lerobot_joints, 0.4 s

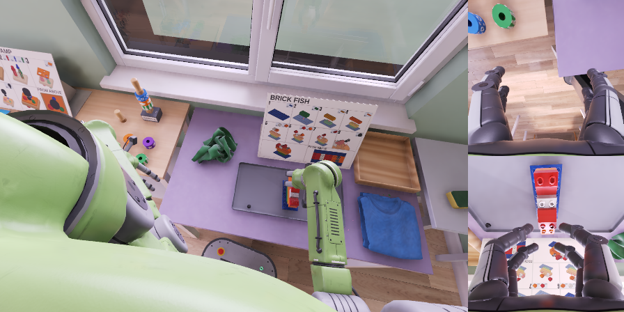R joints -15 -40 64 70 25 -89 -61, 450 -102 130, 32 6 -95, -22 97 -1, 40, tips 18 -28 147, 18 29 147, -18 22 145, -18 -21 145. L joints 58 -49 78 75 48 -131 79, 234 445 197, 0 0 -100, 0 -100 0, 126, tips 18 74 147, 18 -74 147, -18 -74 147, -18 74 147. Torso joints 824. Base. Camera 91 23 892, 43 16 -89, 35 -94 0
{"right_j1.pos": -15.2, "right_j2.pos": -40.2, "right_j3.pos": 64.4, "right_j4.pos": 69.7, "right_j5.pos": 25.1, "right_j6.pos": -89.4, "right_j7.pos": -61.4, "right_grip.pos": 32, "right_thumb_x.pos": 18.5, "right_thumb_y.pos": -27.5, "right_thumb_z.pos": 147.0, "right_index_x.pos": 18.4, "right_index_y.pos": 28.7, "right_index_z.pos": 146.6, "right_middle_x.pos": -18.4, "right_middle_y.pos": 21.7, "right_middle_z.pos": 145.3, "right_ring_x.pos": -18.4, "right_ring_y.pos": -21.2, "right_ring_z.pos": 145.0, "left_j1.pos": 58.2, "left_j2.pos": -49.0, "left_j3.pos": 77.8, "left_j4.pos": 75.0, "left_j5.pos": 47.6, "left_j6.pos": -130.9, "left_j7.pos": 79.4, "left_grip.pos": 100, "left_thumb_x.pos": 18.5, "left_thumb_y.pos": 74.0, "left_thumb_z.pos": 146.6, "left_index_x.pos": 18.4, "left_index_y.pos": -74.1, "left_index_z.pos": 146.5, "left_middle_x.pos": -18.4, "left_middle_y.pos": -74.1, "left_middle_z.pos": 146.5, "left_ring_x.pos": -18.4, "left_ring_y.pos": 74.1, "left_ring_z.pos": 146.5, "t1.pos": 824.2, "forward.pos": 0.0, "left.pos": 0.0, "turn_left.pos": 0.0}

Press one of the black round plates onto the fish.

{"right_j1.pos": -9.2, "right_j2.pos": -32.7, "right_j3.pos": 66.6, "right_j4.pos": 61.4, "right_j5.pos": 21.7, "right_j6.pos": -96.5, "right_j7.pos": -43.5, "right_grip.pos": 31, "right_thumb_x.pos": 18.4, "right_thumb_y.pos": -27.4, "right_thumb_z.pos": 147.2, "right_index_x.pos": 18.4, "right_index_y.pos": 27.7, "right_index_z.pos": 146.7, "right_middle_x.pos": -18.4, "right_middle_y.pos": 25.5, "right_middle_z.pos": 146.0, "right_ring_x.pos": -18.4, "right_ring_y.pos": -26.2, "right_ring_z.pos": 146.0, "left_j1.pos": 58.1, "left_j2.pos": -48.9, "left_j3.pos": 77.8, "left_j4.pos": 75.0, "left_j5.pos": 47.6, "left_j6.pos": -130.9, "left_j7.pos": 79.5, "left_grip.pos": 100, "left_thumb_x.pos": 18.5, "left_thumb_y.pos": 74.0, "left_thumb_z.pos": 146.6, "left_index_x.pos": 18.4, "left_index_y.pos": -74.1, "left_index_z.pos": 146.5, "left_middle_x.pos": -18.4, "left_middle_y.pos": -74.1, "left_middle_z.pos": 146.5, "left_ring_x.pos": -18.4, "left_ring_y.pos": 74.1, "left_ring_z.pos": 146.5, "t1.pos": 824.2, "forward.pos": -0.1, "left.pos": -0.2, "turn_left.pos": 0.0}
